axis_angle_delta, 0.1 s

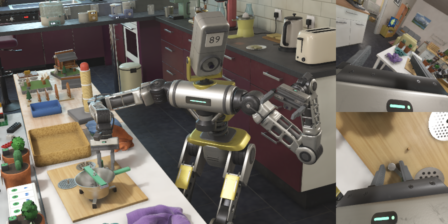R 457 -256 31, 29 18 -94, 52 -85 0, 39. L 310 396 326, 96 -24 -12, -20 -94 27, 110. Base. Camera 1752 764 878, -82 -46 -36, -47 88 -5

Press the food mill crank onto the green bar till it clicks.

right position: 0.0 0.0 0.0; gripper: 0.0
base: 0.0 0.0 0.0
